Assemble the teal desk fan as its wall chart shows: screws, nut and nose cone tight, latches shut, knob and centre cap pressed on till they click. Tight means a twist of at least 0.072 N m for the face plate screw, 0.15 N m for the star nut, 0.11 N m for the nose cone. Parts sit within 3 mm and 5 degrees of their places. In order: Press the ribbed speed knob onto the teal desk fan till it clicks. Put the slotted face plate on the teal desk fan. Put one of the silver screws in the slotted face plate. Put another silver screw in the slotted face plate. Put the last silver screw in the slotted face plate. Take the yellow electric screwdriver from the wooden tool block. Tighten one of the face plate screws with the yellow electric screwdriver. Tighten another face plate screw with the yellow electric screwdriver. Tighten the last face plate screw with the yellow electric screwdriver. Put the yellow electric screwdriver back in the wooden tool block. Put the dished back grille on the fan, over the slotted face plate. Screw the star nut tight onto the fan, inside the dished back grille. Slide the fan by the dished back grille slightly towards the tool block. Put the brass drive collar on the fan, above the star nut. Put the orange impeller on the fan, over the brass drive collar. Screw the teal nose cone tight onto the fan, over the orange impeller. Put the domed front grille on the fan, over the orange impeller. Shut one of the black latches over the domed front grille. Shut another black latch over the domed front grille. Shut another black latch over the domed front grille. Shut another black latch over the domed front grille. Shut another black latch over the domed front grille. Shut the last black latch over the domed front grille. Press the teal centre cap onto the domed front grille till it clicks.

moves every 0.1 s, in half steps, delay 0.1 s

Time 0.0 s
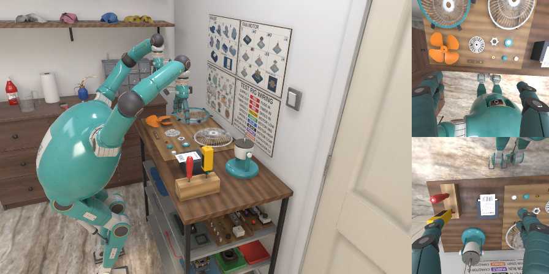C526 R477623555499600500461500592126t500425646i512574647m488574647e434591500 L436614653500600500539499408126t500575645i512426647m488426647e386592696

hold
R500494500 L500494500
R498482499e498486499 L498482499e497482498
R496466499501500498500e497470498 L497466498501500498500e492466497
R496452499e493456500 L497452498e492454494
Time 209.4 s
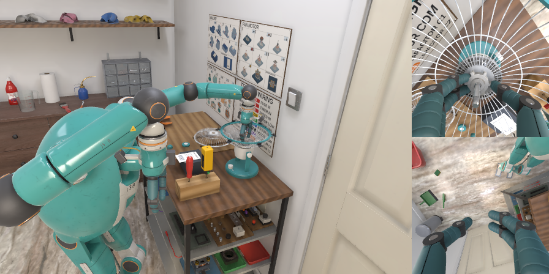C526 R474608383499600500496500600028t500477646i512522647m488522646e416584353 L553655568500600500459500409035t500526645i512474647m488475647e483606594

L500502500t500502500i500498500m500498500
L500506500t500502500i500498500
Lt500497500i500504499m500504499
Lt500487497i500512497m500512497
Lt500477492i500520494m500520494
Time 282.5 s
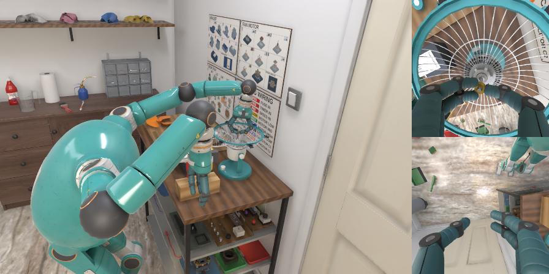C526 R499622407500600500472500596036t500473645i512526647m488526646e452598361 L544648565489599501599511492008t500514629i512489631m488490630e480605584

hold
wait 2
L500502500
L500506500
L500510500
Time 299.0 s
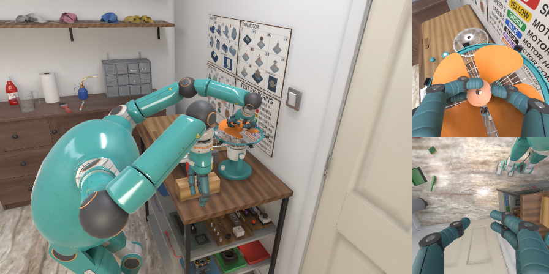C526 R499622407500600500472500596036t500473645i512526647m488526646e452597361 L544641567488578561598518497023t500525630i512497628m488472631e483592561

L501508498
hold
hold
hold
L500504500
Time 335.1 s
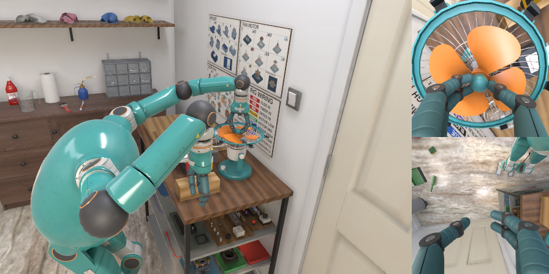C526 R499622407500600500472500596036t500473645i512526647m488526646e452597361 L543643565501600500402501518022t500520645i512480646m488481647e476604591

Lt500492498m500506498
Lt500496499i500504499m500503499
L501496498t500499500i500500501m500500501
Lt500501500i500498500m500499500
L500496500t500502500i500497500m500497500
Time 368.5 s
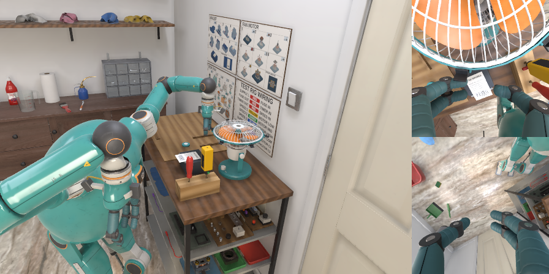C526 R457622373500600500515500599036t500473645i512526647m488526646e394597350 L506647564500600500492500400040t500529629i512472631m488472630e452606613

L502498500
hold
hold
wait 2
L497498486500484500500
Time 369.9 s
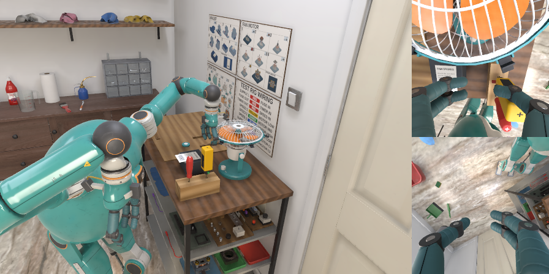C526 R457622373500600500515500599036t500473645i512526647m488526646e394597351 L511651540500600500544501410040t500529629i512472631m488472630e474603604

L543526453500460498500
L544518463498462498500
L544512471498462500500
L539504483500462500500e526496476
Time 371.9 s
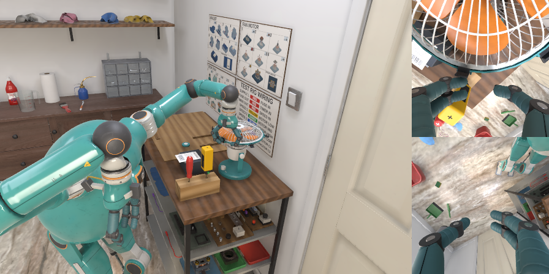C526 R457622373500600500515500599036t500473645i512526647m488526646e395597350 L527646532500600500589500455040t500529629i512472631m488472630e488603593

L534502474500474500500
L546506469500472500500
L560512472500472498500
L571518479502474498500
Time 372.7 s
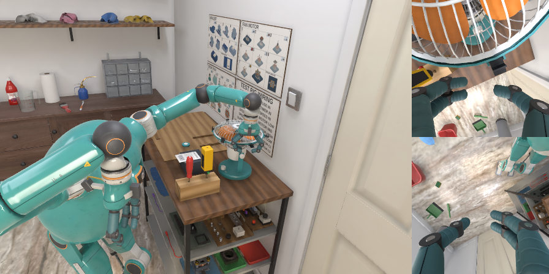C526 R457622373500600500515500599036t500473645i512526647m488526646e395597350 L552652525499600500600501492040t500529629i512472631m488472630e501605578

L555518518500472498500
L547510521500472498500
L533504520502474498500
L521498519502474498500
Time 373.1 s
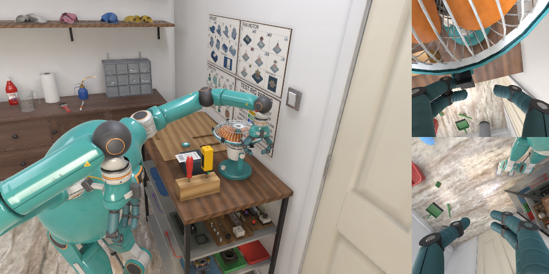C526 R457622373500600500515500599036t500473645i512526647m488526646e395597350 L563655529500600500599500513040t500529629i512472631m488472630e504607574

L509490517500474498500
L503484514500476498500
L500480506500484500500
L500476500
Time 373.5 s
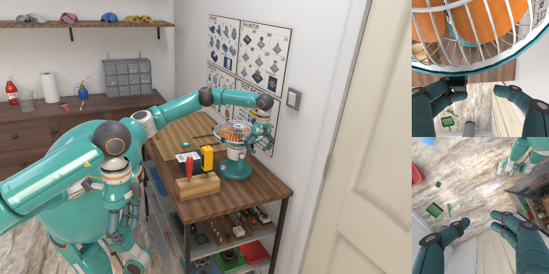C526 R457622373500600500515500599036t500473645i512526647m488526646e395597350 L564652531500600500596500529040t500529629i512472631m488472630e504606574

L500472500500500500500
L498474502
L496480506
L497486508
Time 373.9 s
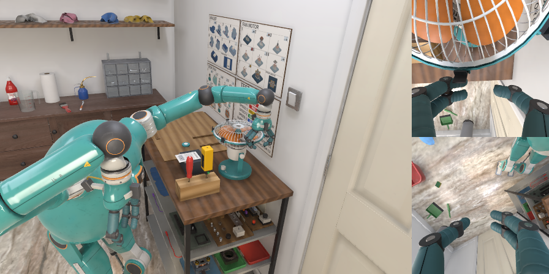C526 R457622373500600500515500599036t500473645i512526647m488526646e395597350 L564647532500600500596500529040t500529629i512472631m488472630e504604574

hold
L500498502
hold
hold
hold
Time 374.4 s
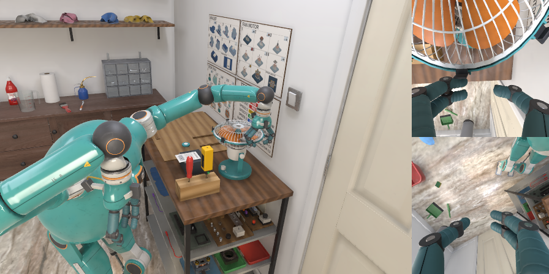C526 R457622373500600500515500599036t500473645i512526647m488526646e395597350 L563646533500600500596500529040t500529629i512472631m488472630e503604574

hold
hold
L500500502
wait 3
L511498507500486498500
L523496513498470496500
L529496514496464494500i500499500
L529496514498466494500
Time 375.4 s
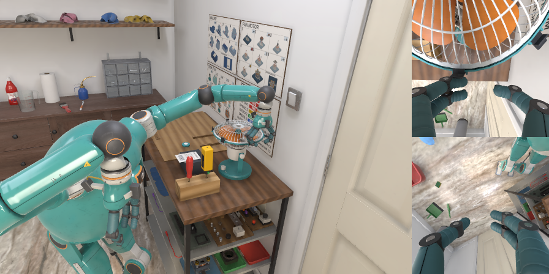C526 R457622373500600500515500599036t500473645i512526647m488526646e395597350 L567646535502600499591499542040t500529629i512472631m488472630e504604573

L529494520498466494500i500499500
L530492528498464494500i500501500
L530494534497464492500i500501500
L530494534497464492500
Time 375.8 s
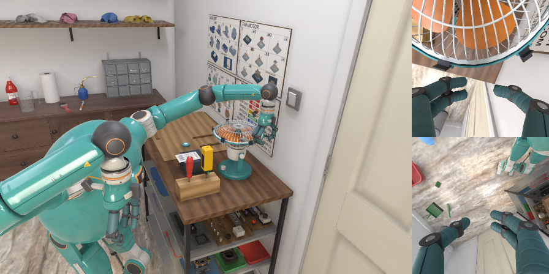C526 R457622373500600500515500599036t500473645i512526647m488526646e395597350 L573644539506600498576496564040t500529629i512472631m488472630e504604572

L527496538498464494500
L525498538498466494500
L523502541498466494500
L521502539498464494500
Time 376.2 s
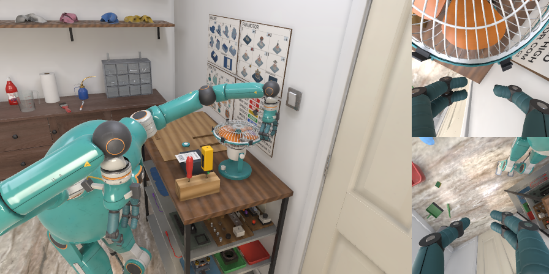C526 R457622373500600500515500599036t500473645i512526647m488526646e395597350 L579644547511599498557495582040t500529629i512472631m488472630e504604573

L514506535498464494500
L508510532498466494500
L504512532498466494500
L504512530496466494500
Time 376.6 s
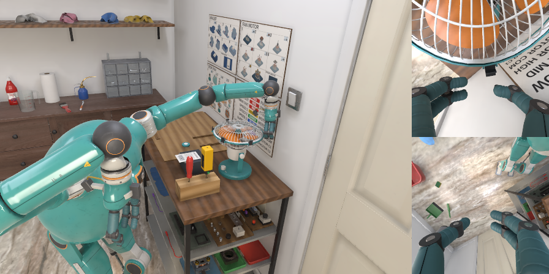C526 R457622373500600500515500599036t500473645i512526647m488526646e395597350 L582645555515599500533495594040t500529629i512472631m488472630e503605576

L499514522496464494500e487498521
L495518512498464494500
L493520509498466494500
L493520511498468494500
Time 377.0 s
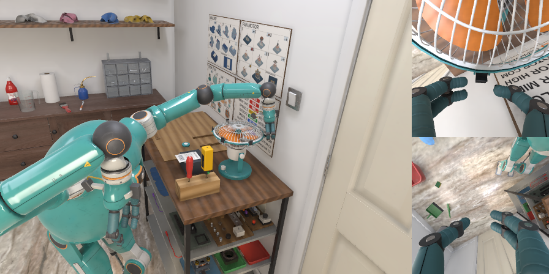C526 R457622373500600500515500599036t500473645i512526647m488526646e395597350 L582649559519598502507497600040t500529629i512472631m488472630e500606580

L497522514498480496500
L501524518
L506516524
L506508530
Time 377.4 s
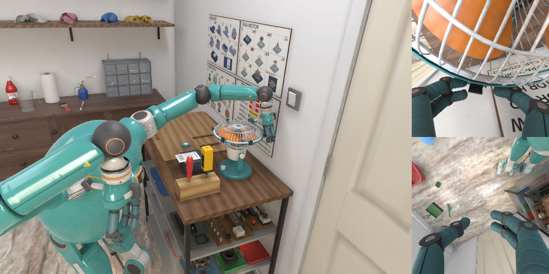C526 R457622373500600500515500599036t500473645i512526647m488526646e395597350 L581653562521598503495498600040t500529629i512472631m488472630e499607583

L506502526500500500500
L501498516
L498492506
L496486502
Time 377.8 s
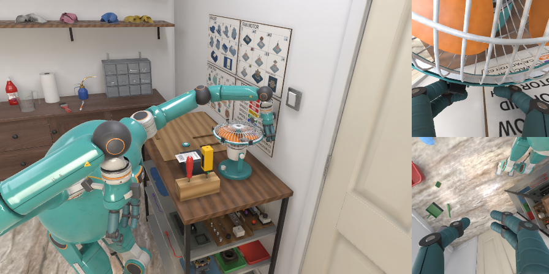C526 R457622373500600500515500599036t500473645i512526647m488526646e395597350 L582654567521598503495498600040t500529629i512472631m488472630e498607584

L500480500
L502476500
L500474500
L496476500
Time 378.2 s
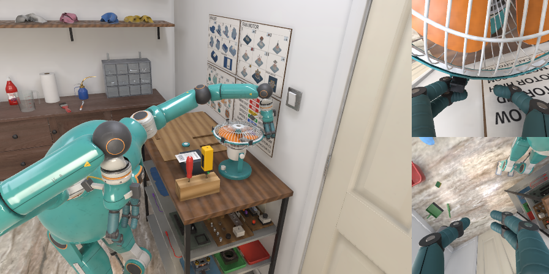C526 R457622373500600500515500599036t500473645i512526647m488526646e395597350 L582649567521598503495498600040t500529629i512472631m488472630e498606583

L494480500
L492486503i500500499
L494492502
hold
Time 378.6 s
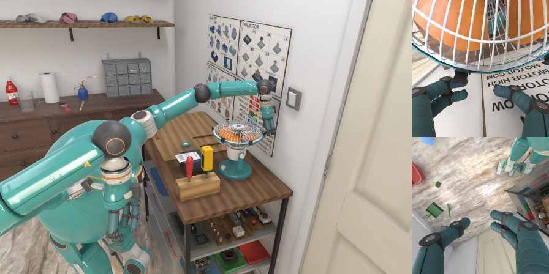C526 R457622373500600500515500599036t500473645i512526647m488526646e395597350 L581646567521598503495498600040t500529629i512472630m488472630e498605583

L500500500
hold
L498498502500498500500
L497490510498484500500
L493480520496470498500i500500501
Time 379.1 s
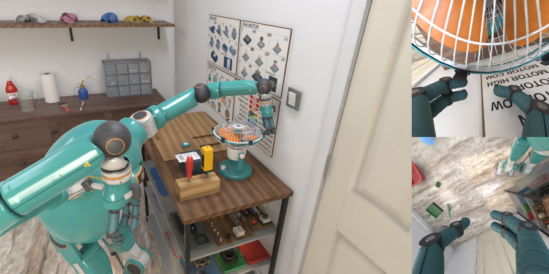C526 R457622373500600500515500599036t500473645i512526647m488526646e395597350 L580645568521598503493498600040t500529629i512472630m488472630e498605583

L484476537496462498500
L478476556496462498500
L474486564496462498500
L471494570496462498500
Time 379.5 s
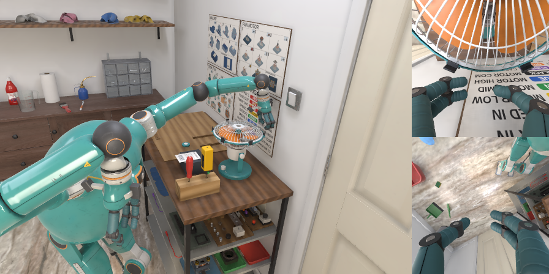C526 R457622373500600500515500599036t500473645i512526647m488526646e395597350 L577640577521598505466502594040t500529629i512472631m488472630e493603588

L468506566496462500500
L470516560496462500500
L475530550496462498500
L480538535496466498500
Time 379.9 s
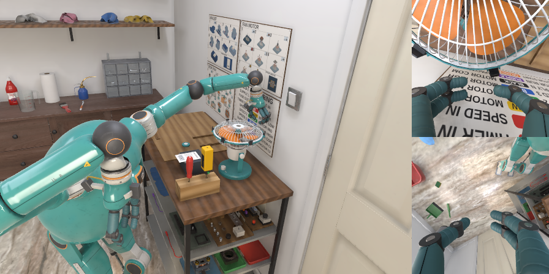C526 R457622373500600500515500599036t500473645i512526647m488526646e395597350 L571642591519598508441505581040t500529629i512472631m488472630e487605595

L487542521496478500500
L493540511498492500500
L496536506
L495532508
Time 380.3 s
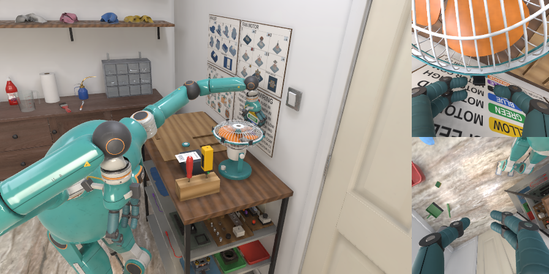C526 R457622373500600500515500599036t500473645i512526647m488526646e395597350 L568651595519598509431507572040t500529629i512472631m488472630e484606598

L489520517
L484508527
L483500523
L487496517
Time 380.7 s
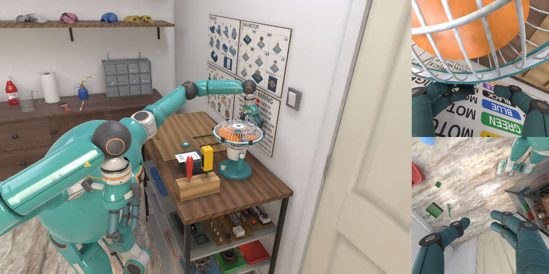C526 R457622373500600500515500599036t500473645i512526647m488526646e395597350 L566655599519598509431507572040t500529629i512472631m488472630e481607601

L492492507
L496488500
L500482500
L502476502
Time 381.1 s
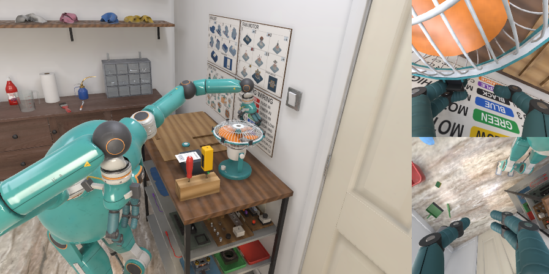C526 R457622373500600500515500599036t500473645i512526647m488526646e395597350 L564653600519598509431507572040t500529629i512472631m488472630e480606601

L500472500i500500499
L498474496
L496480494
L495482492
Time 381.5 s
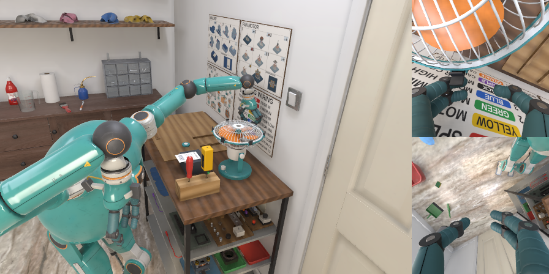C526 R457622373500600500515500599036t500473645i512526647m488526646e395597350 L564647600519598509431507572040t500529629i512472630m488472630e480606600

L498464496
L502448502e509486487
L502460502e509488489
Le502494496
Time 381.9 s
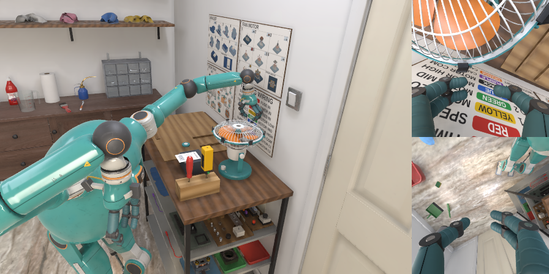C526 R457621373500600500515500599036t500473645i512526647m488526646e395597351 L564639600519598508431507572040t500529629i512472630m488472630e482604599

hold
hold
B500500502
B500500511
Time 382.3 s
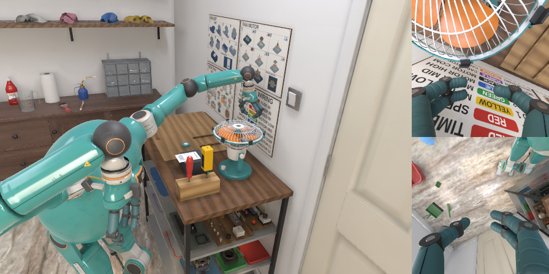C526 R457622373500600500515500599036t500473645i512526647m488526646e395597350 L564639600519598509431507572040t500529629i512472630m488472630e481603599

B500501528
L500500502 B500501545
B501502556
B501502556
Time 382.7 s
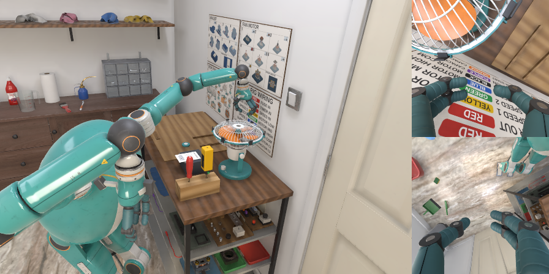C526 R468622379500600500505500600036t500473645i512526647m488526646e411597351 L552639616518598510425507565040t500529629i512472630m488472630e468603608

B501501549
B500500534
B500500515
hold
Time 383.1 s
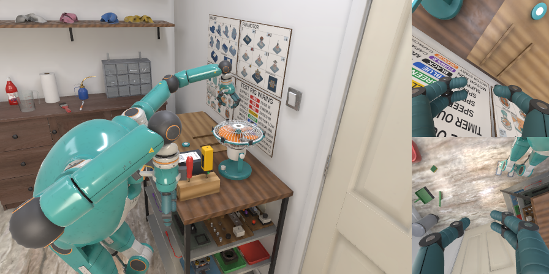C526 R481622389500600500492500600036t500473645i512526647m488526646e426597354 L535639634517598512417507555040t500529629i512472630m488472630e455603615

hold
hold
hold
hold
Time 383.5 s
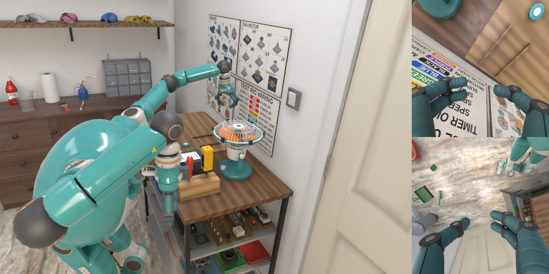C526 R481622389500600500492500600036t500473645i512526647m488526646e425597353 L535639634516598512417507555040t500529629i512472630m488472630e455603615

Lt500502502i500498502m500498502
Lt500510510i500489510m500488510
Lt500524516i500472516m500472516
Lt500537514i500465514m500465514
Lt500534507i500470507m500470507
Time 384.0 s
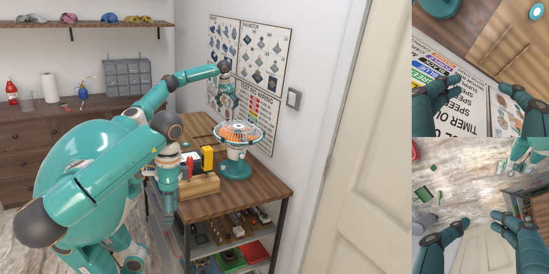C526 R481622389500600500492500600036t500473645i512526647m488526646e425597353 L535639634516598513417507555088t500552645i512446646m488446646e455603615

Lt500522501
Lt500510499i500490499m500490499
hold
hold
L482488497500502500500t500491500i500509500m500509500
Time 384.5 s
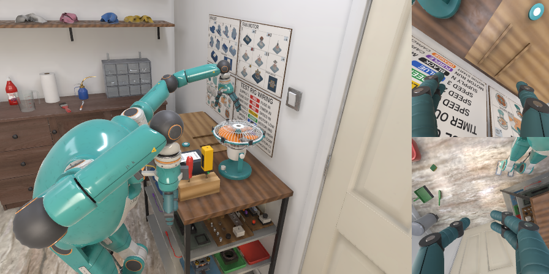C526 R481622389500600500492500600036t500473645i512526647m488526646e425597353 L535639634516598512417507555126t500575646i512427647m488427647e455603615

L462484494498506502500t500488500i500512500m500512500
L438508492497516504500t500489500i500512500m500511500
L423542490495526507500t500492499i500511499m500510499
L416562491494530509500t500493500i500511500m500511500
